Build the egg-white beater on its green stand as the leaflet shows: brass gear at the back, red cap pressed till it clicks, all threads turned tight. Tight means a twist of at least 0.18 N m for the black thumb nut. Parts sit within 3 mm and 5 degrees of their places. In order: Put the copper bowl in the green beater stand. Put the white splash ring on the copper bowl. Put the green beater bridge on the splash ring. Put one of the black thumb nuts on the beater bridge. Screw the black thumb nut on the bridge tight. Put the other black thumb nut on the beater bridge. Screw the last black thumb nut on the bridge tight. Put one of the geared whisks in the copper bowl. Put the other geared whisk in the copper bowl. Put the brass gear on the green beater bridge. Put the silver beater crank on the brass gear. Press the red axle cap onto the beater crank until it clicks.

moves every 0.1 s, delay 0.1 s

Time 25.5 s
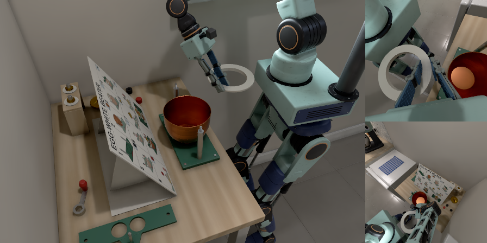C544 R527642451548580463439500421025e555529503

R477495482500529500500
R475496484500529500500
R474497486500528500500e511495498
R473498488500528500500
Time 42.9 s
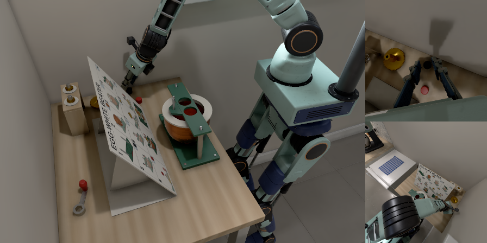C544 R443673496455585529554500584033e522540469

R499514500
R499515500
R500512500
R500508500
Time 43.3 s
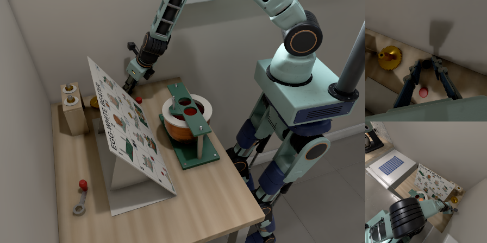C544 R443679496455585529554500584033e519544472

hold
hold
hold
R500500500500500500466
hold
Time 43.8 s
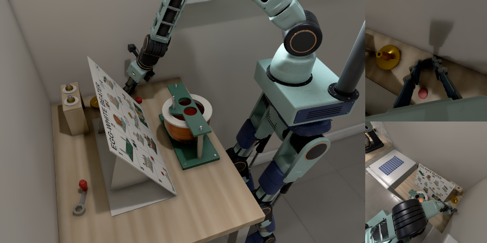C544 R443680496455585529554500584033e518545472

hold
hold
hold
hold
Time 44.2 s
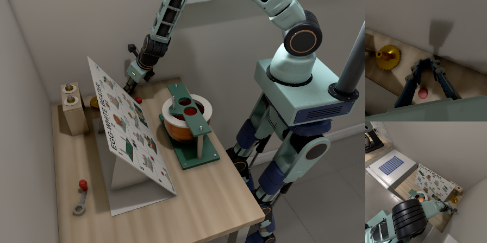C544 R443680496455585529554500584025e518545472

R500493500
R501485498500498500500
R508478492500491500500
R515475485500483500500
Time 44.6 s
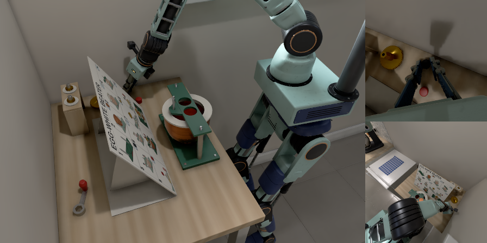C544 R444675495454584527549500587025e522540472

R520473481499476500500
R524471478499471500500
R527467477499469500500
R530463476499469499500
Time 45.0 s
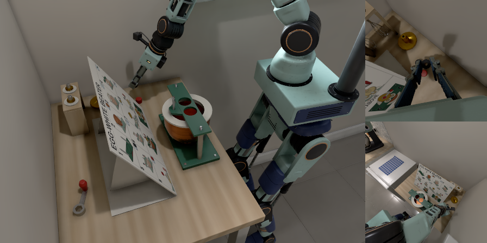C544 R454661486446584506511500599025e540529484

R532463476500470499500
R534464476500470500500
R536465475499470500500e551485512
R538467474499469499500e546488504
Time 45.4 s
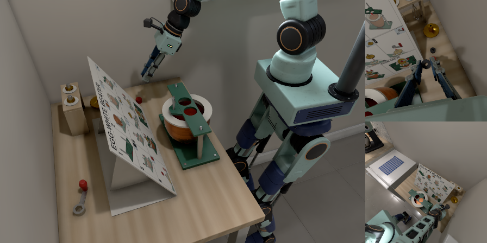C544 R468645475449584484468499595025e562520489

R538473473499468499500e538491501
R538480475499468500500e530495500
R535489478498470500500
R530496481498473499500
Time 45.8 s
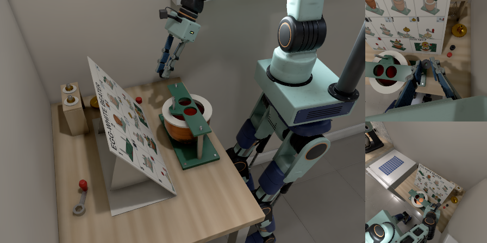C544 R485637465461585464430498571025e575517488

R523502486498479499500
R515505492499487500500
R507503497499494500500
hold
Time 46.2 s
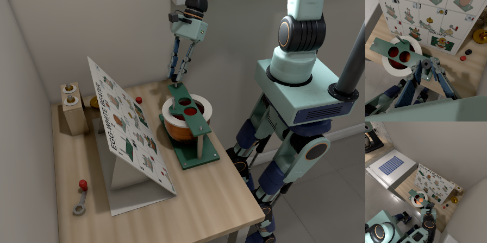C544 R492638461470584455416499554025e576518492

R500500499
hold
hold
R500502500
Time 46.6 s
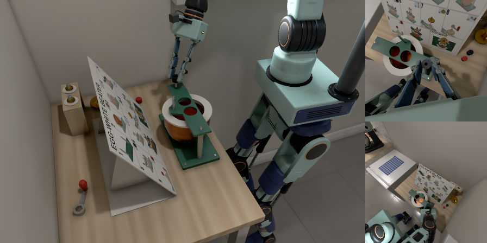C544 R492638461471584455416500554025e576518492

R500504500
R500506500
R500507500501500500500
R500507500
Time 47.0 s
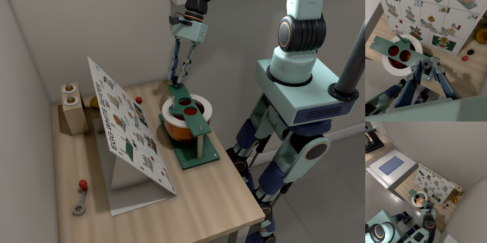C544 R492640461471584455416500554025e575519494

R500507500
R500505500
R500503500
hold
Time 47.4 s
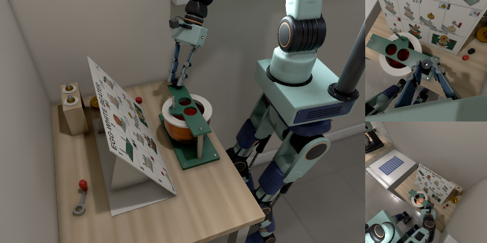C544 R492643461470585456416499555025e573520496

hold
R500501499500500500510
R500501499500500500509
hold
hold
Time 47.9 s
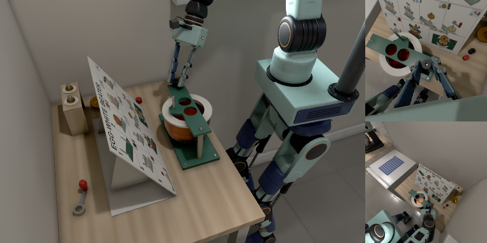C544 R492643461471585455416499554034e573520496

hold
hold
R500500500502500499500
R500500500504500498500
R499501499507500496500
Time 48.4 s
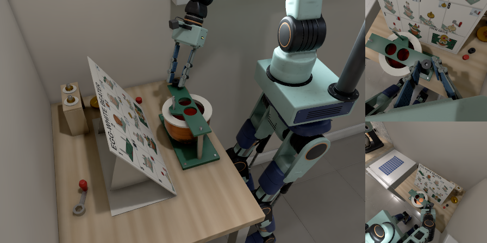C544 R492643461472586458416499554034e573519493

R499501499510499493500
R499501498513498492500
R499501499515496492500
R500500499516490494500
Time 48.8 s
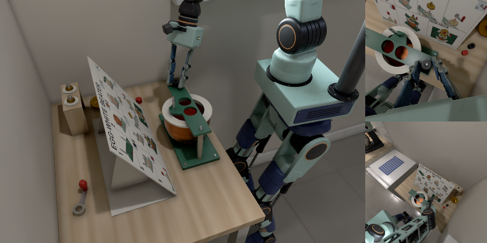C544 R491644460483595473414499551034e567516481

R499500499517483495500
R499500499516477495500
R499501499514472495500
R499501500511466497500e485505505
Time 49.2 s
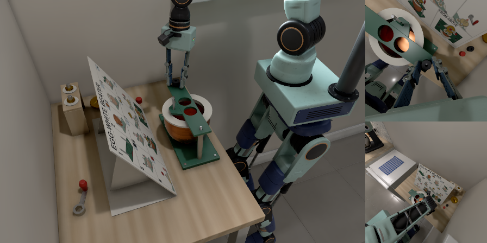C544 R491644459495600493402497521034e561517477

R500501500508461498500
R501500500504457498500
R500500499502454499500
R500500500500453500500e498505515
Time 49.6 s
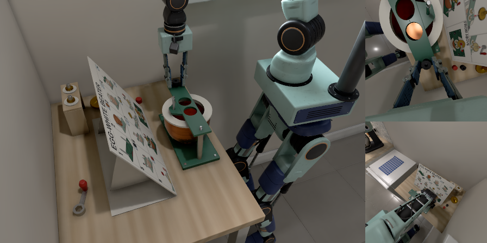C544 R491644459500600500409500458034e557519480

R501500500500451500500
R500500501500451500500
R499500499500451500500e497508520
R500500499500451500500
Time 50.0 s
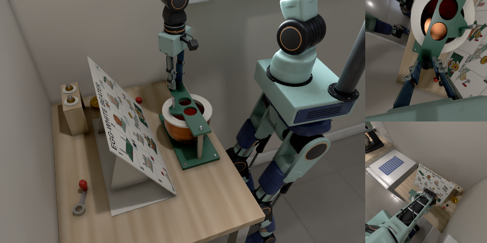C544 R491644459500600500461500408034e556522488

R500500501500452500500
R500500500500452500500e495511524
R500501500500452499500
R500501500500452499500
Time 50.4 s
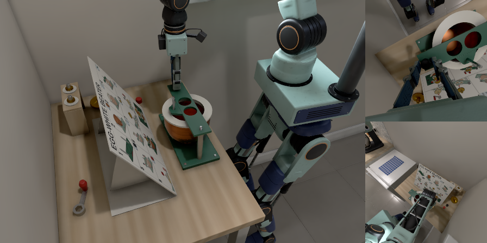C544 R491644459500600500532500405034e555526498

R500500500499451500500e496517525
R500500500499450500500
R500500501500451500500e494519525
R500500499500451500500
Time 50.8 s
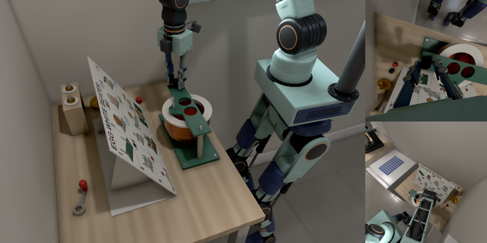C544 R491644459500600499588500452034e552534509

R500500499500451500500
R500500500500451500500e493522521
R500500500500452500500
R500501500500456500500
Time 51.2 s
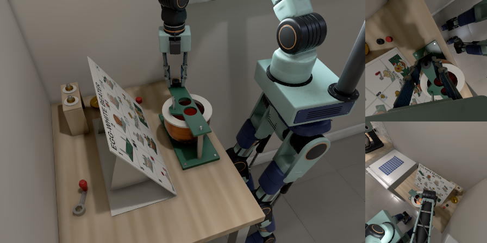C544 R491644459500600499597500523034e550543518

R500501500500463500500e494517514
R500500500500475500500
R500500500500485500500
R500500499500492500500
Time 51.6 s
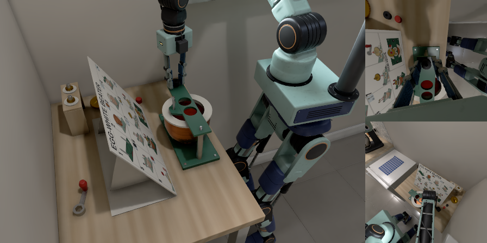C544 R491644459500600499580501560034e548548522

hold
R500500500
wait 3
R501500500500500500466
hold
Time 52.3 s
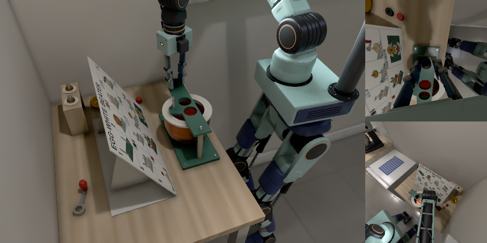C544 R491644459500600499579500562034e548548522

hold
hold
hold
hold
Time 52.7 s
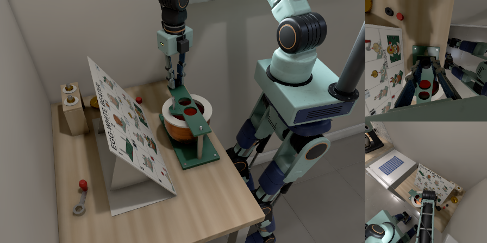C544 R491644459500600499579500562025e548548522

R500500500501504500500
R500500500501522500500
R500500500500541500500e506483487
R500500500500550500500
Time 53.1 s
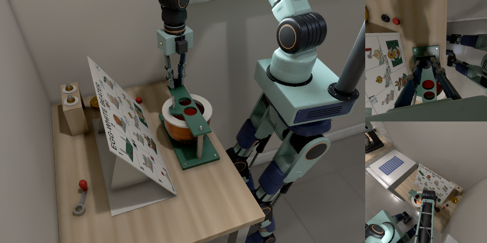C544 R491644459500600499594500534025e549544519

R500500500500552500500e507478480
R501500500501552500500
R501500500501552500500e507478477
R501500500500552500500
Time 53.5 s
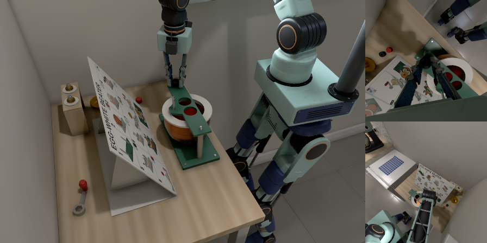C544 R491644459500600500591500458025e552535510

R501500500500552500500
R502500500501551500500e506481474
R502500500500551500500
R502500500500552500500
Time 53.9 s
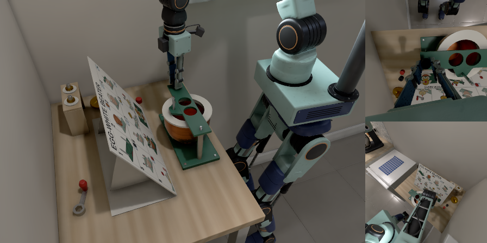C544 R491644459499600499535500406025e555527499

R502500499501551499500e504487475
R502500499500552499500
R502500499500552500500
R502500499500551500500e503491479
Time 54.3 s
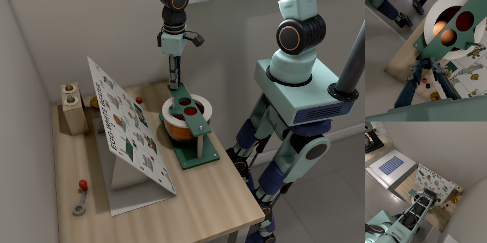C544 R491644460499600500460499408025e557522488

R502500498500551500500
R502500498500551500500
R502500498500551500500e502496486
R502500498500552500500
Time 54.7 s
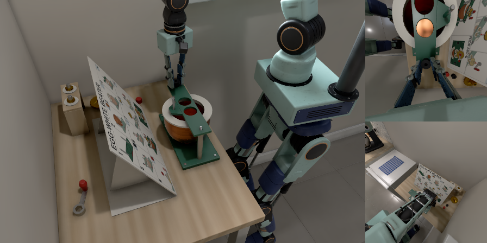C544 R491644460499600500407499462025e557519481

R501499498499552500500
R501499498499552500500
R501499498500547500500
R501499498500530500500
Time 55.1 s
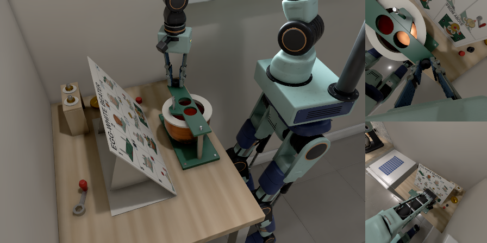C544 R491644460499600500407499536025e558518475

hold
R500499498500501500500
hold
hold
R500499498500499500510
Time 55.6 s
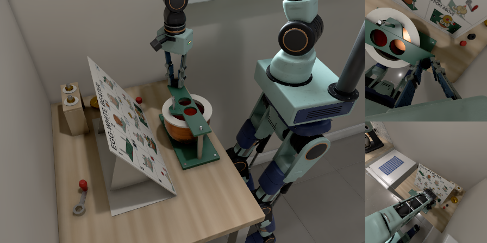C544 R491644460499600500411500545025e558518474

R500499498500499500506
hold
hold
R501501500500496500500
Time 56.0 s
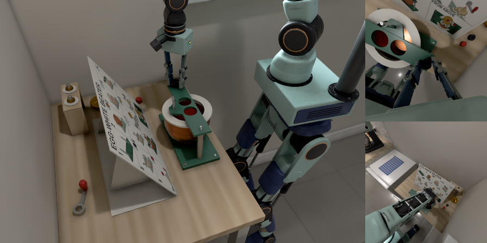C544 R491644459499600500411499545031e558518474

R501500500500478500500e499502508
R500500500500459500500
R500500501500450500500
R500501500500448499500
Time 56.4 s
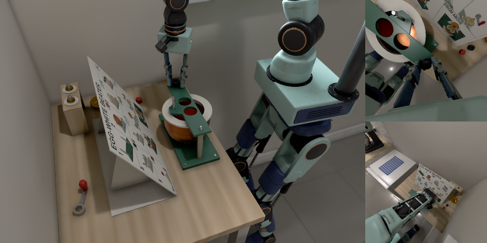C544 R491644459499600500400499505031e558518478

R500500500500448499500e497505516
R499500500500447500500
R500500500500448500500e499506519
R501500499500448500500
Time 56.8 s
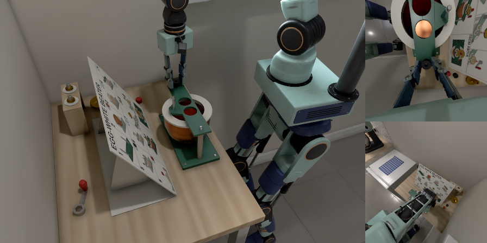C544 R491644459499600500426500432031e557520485

R500500500499448500500
R500501500500448499500e495509523
R500501500500448500500
R499500500500448500500e495513526
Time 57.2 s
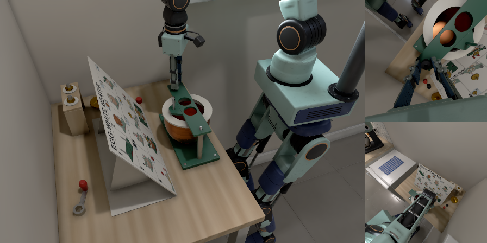C544 R491644459499600500496500400031e556524494

R500500500500449500500
R500500500500448500500
R500500500500447500500e493519527
R500500500500448500500
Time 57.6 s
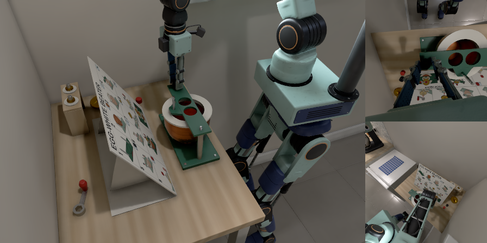C544 R491644459499600499567500426031e554531505

R500501501500447500500
R500501500501447500500e491523524
R500500500501447500500
R499500500500452500500
